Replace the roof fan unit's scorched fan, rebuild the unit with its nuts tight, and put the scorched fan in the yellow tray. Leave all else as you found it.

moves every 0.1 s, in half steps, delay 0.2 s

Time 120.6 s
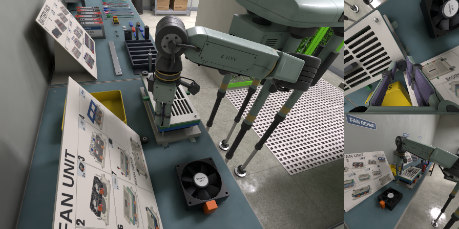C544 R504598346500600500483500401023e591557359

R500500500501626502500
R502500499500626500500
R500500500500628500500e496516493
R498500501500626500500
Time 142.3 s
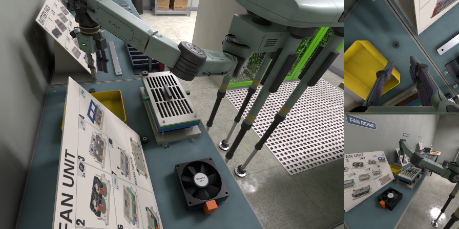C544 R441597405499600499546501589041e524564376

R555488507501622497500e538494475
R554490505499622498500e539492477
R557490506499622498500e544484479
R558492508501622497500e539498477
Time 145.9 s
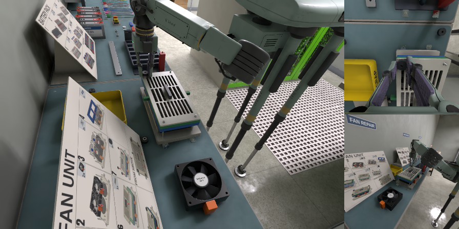C544 R483598410500600499584500554023e556556362

R498498501501372502500e497504499
R496498501501372502500e497504499
R496498501501374502500e501498502
R496498501501374502500e499502498
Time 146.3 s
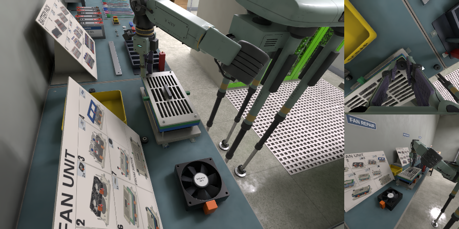C544 R483598411501600500511500599023e556556362

R496498501501372502500e503494501
R496498499501374502500e503494503
R496498499500372500500e501498502
R496498499500374500500e500500500
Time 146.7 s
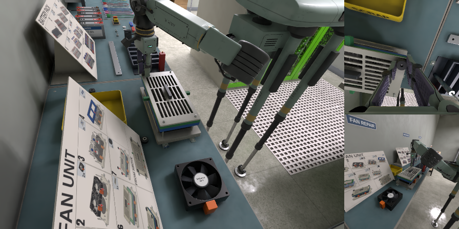C544 R483598411501600500430500571023e557555362

R497498499498372501500e500498500
R497498499498372501500e497502499
R497498499498374501500e506488504
R497498499500380500500
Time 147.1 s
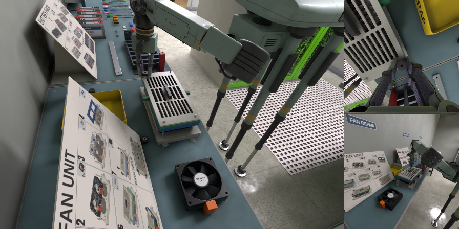C544 R483598411500600501400500491023e556555362

R497498497500422500500
R499498496500468500500
hold
R499498498
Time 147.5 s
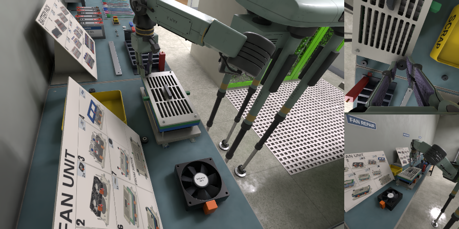C544 R482598411500600501421500438023e559550364

R500500500500500500500
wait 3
R499500498500550500510
R499498498498600501509
R499498496498626501500
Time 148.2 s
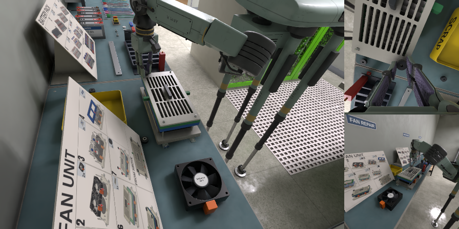C544 R482598411500600501420500440023e558552364

R499500498500626500500e468562481
R500502500500626500500
R500502500500628500500e483530493
R501500502498624501500e499494503
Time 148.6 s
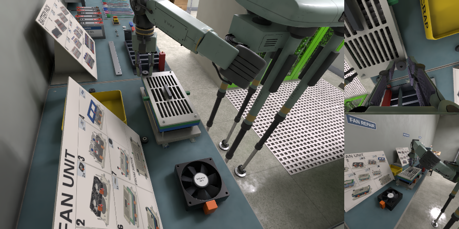C544 R482598410500600500402500522032e552564360

R501498502500628500500e498498501
R500500500500624500500e498500501
R499502498500628500500e503496501
R500500500498626501500e500500500
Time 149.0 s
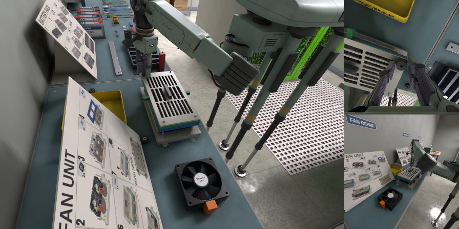C544 R482598411500600500456500590032e552564360

R500500500500628500500e500500500
R500500500500626500500e500500500
R500500500500626500500e500500500
R500500500500628500500e500500500
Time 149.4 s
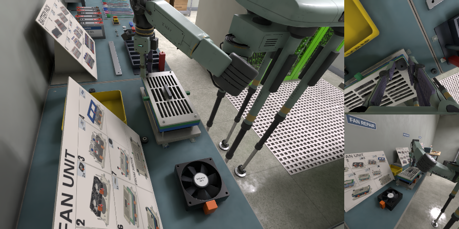C544 R482598411500600500541500591032e552564360

R500500500500624500500e500500500
R500500500500626500500e502500499
R500500500500628500500e502498499
R500500500500628500500e500500500
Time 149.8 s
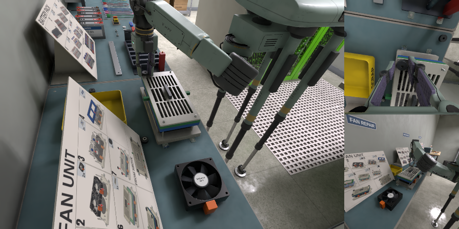C544 R482598411500600500597500525032e552564360

R500500500500626500500e502500499
R500500500500626500500e500500500
R500500500500628500500e497504499
R500500500500628500500e500502500
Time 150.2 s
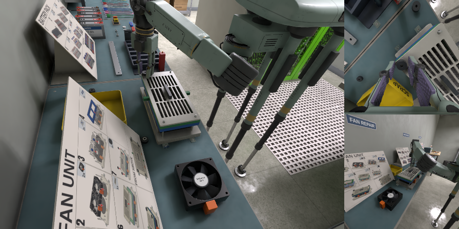C544 R482598411500600500580500440032e552564360

R500500500500626500500e495512497
R500500500500626500500e497506499
R500500500500618500500e495510497
R500500500498578501500
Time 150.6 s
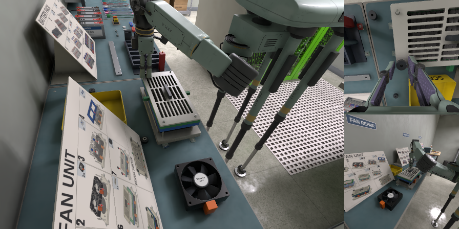C544 R482598411500600500514500401032e552565359

R500500500500534500500
hold
hold
R499500503500450500487
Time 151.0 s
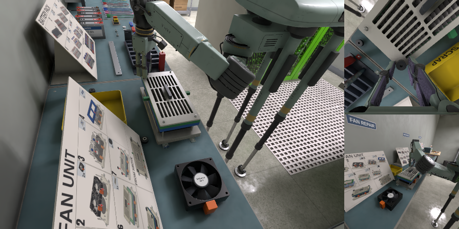C544 R482598411500600500459500409032e550567359

R499500503500400500500e523452511
R501498502500374500500
R500498500500374500500
R501498502500374500500e516468510
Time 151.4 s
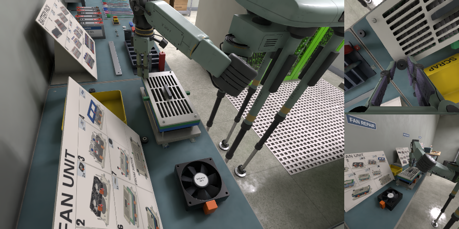C544 R482598411500600500502500400024e554560361

R501498502500374500500e503490503
R499498503500374500500e501496502
R499498503500376500500e499498503
R499498503500372500500e496504499
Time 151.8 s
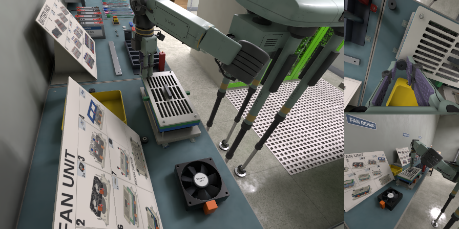C544 R482598410500600500579500438023e556555362

R499498503500374500500e497502499
R497498503501374502500e500500500
R497498503501372502500e497504499
R497498503501372502500e497504499
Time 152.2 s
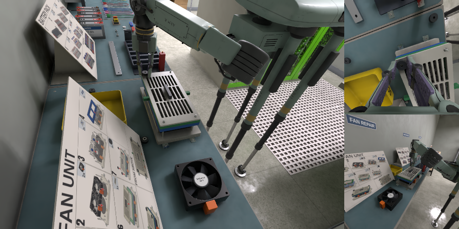C544 R483598410501600499597500522023e556555362

R497498503501374502500e500498500
R497498503501374502500e497504499
R494498502501376502500e497506499
R494498502501374502500e501496502
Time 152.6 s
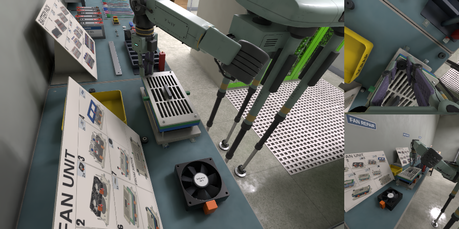C544 R483598411501600500543500590023e556556362

R494498502501374502500e501496502
R494498502499372503500e500498500
R496498499499376503500e501496502
R496498499498374501500e500500500
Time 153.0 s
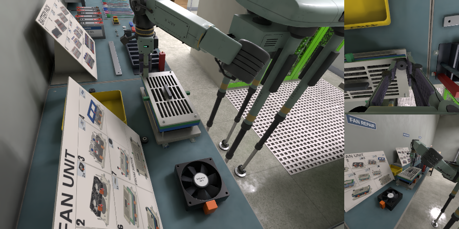C544 R483598411501600500457500590023e556555362

R496498499500372500500e497504499
R496498499500372500500e500500500
R496498499498374501500e500498500
R497498499498372501500
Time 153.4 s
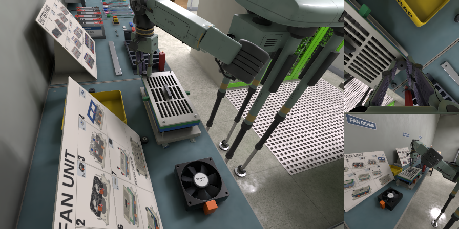C544 R483598411501600501403500524023e556555362

R497498499500380500500e518462517
R497498499500422500500
hold
hold
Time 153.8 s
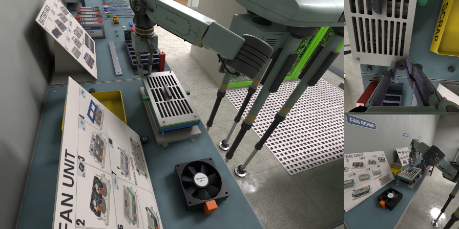C544 R482598411500600501418500443023e559550365

hold
R500500500500500500500
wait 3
R500500500500550500510
R500498500498600501508
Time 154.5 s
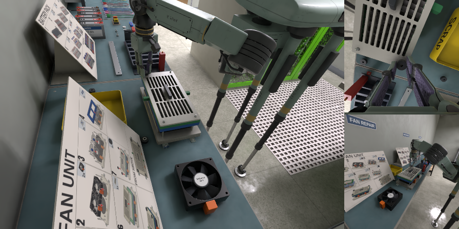C544 R482598411500600501422501438023e559549365

R498498501500628500500
R500500500500626500500e468562479
R500502500500628500500
R499502498500626500500e485530492
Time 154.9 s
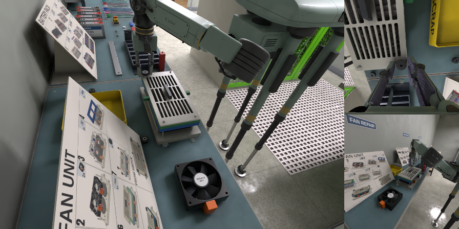C544 R482598411500600500401500488032e556556362

R500500500500628500500e496506499
R500498500500626500500e498502501
R500500500500626500500e500500500
R500502500500628500500e500500500
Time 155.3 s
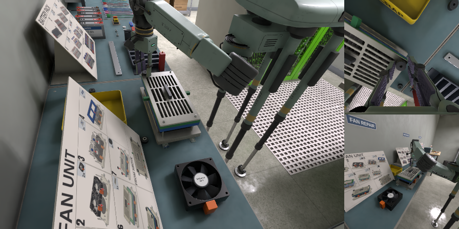C544 R482598411500600500436500577032e552564360

R500500500500628500500e502498499
R500500500501626502500e502500499
R500500500501626502500e500502500
R500500500500624500500e500500500
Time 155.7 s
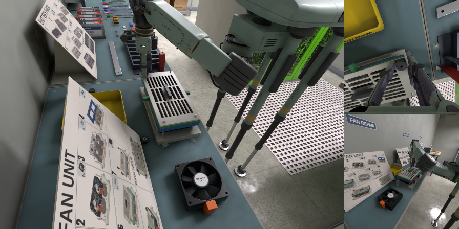C544 R482598411501600500521500598032e552564360

R500500500500626500500e498500501
R500500500500628500500e498500501
R500500500500628500500e503496501
R500500500500624500500e500500500
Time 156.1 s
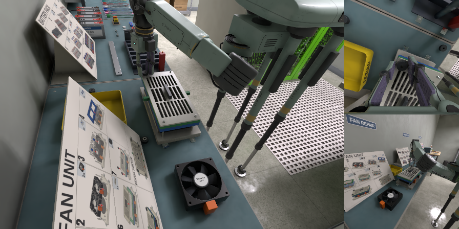C544 R482598411500600500589500545032e552564360

R500500500500626500500e499504498
R500500500500628500500e503494501
R500500500500626500500e500500500
R500500500500624500500e500500500
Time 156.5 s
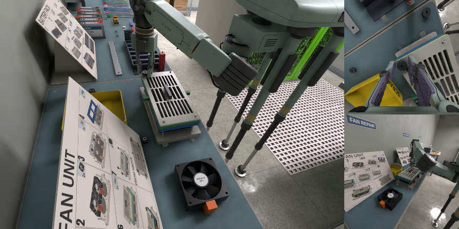C544 R482598411500600500591500458032e552564360

R500500500501628502500e503496501
R500500500500626500500e497506499
R500500500500628500500e492516496
R498500501500618500500e492516496
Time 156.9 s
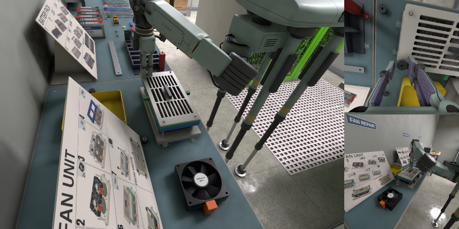C544 R482598411500600500525500403032e552564360

R500500500500576500500
R500500500500530500500
R500500500
hold
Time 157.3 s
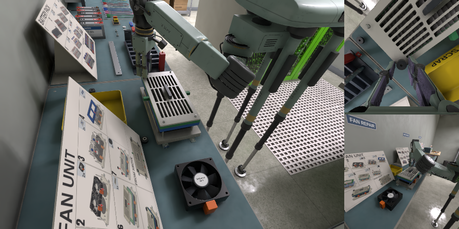C544 R482598411500600500460500408032e550567359

R500500500498492501487
R500500500500450500500e515472506
R500500500500404500500
R500498500500380500500
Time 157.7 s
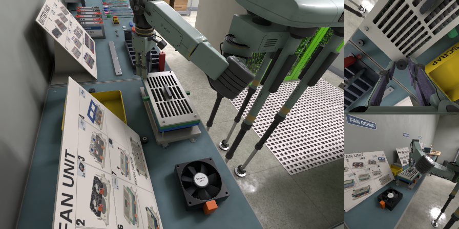C544 R482598411500600500463500407031e551565360

R501498502500374500500
R501498502500374500500e516466511
R501498502500370500500e503492503
R501498502500374500500e497504499
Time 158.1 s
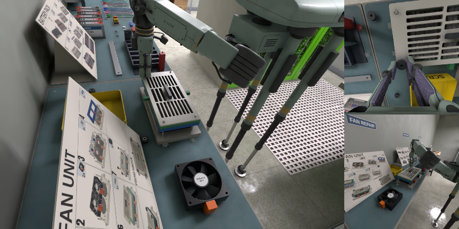C544 R482598411500600500533500406023e555557362

R499498504500374500500e498500501
R499498504500374500500e497502499
R499498504503372501500e496504499
R497498505503372501500e500500500
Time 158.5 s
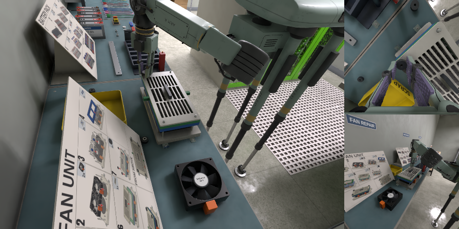C544 R482598410500600499598500478023e556555362

R497498505501374502500e498500501
R497498505501376502500e495506497
R495498504501374502500e501496502
R495498504501372502500e503496501
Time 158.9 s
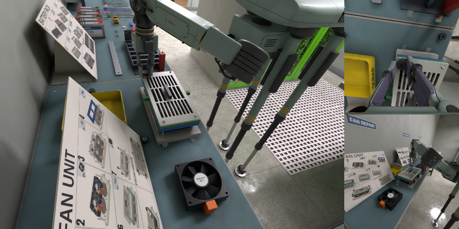C544 R483598410501600499578500562023e556556362

R495498504501372502500e500500500
R494498502501374502500e500500500
R494498502499376503500e500500500
R494498502499372503500e497504499
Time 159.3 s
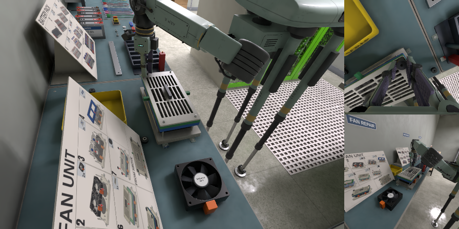C544 R483598411501600500501500600023e556555362

R494498502499374503500e500500500
R494498500499374503500e501496502
R496498499499372503500e499502498
R496498499499374503500e499504498
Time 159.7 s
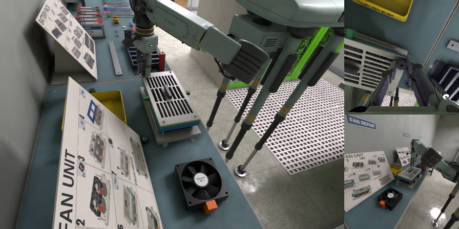C544 R483598411501600500422501563023e556555363

R496498499500376500500e503496501
R497498499500372500500
R497498499498382501500e511480507
R497498499498422501500e500500500
